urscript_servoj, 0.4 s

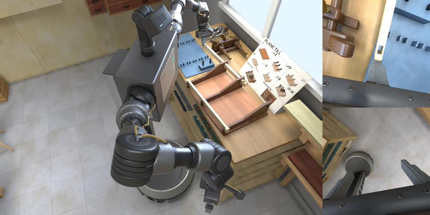R joints -28 133 17 121 -54 22 145, 419 -437 341, 0 0 -100, 0 -100 0, 110. L joints 78 101 -123 70 -44 27 19, 173 767 89, 14 -15 -98, -73 -68 0, 0. Torso joints 891. Base. Camera 393 -713 1216, -25 56 -79, 95 30 -9
servoj([-0.4958, 2.3227, 0.2905, 2.1088, -0.9469, 0.3863, 2.5364]) # right
rq_move(0) # right
servoj([1.3655, 1.7566, -2.1445, 1.2191, -0.7676, 0.4755, 0.3325]) # left
rq_move(255) # left
set_torso([0.891])
set_base([0.000, 0.000, 0.0000])

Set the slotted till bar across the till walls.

servoj([1.3686, 1.7614, -2.1249, 1.2546, -0.7806, 0.4470, 0.3492]) # left
set_base([0.000, 0.000, -0.0001])
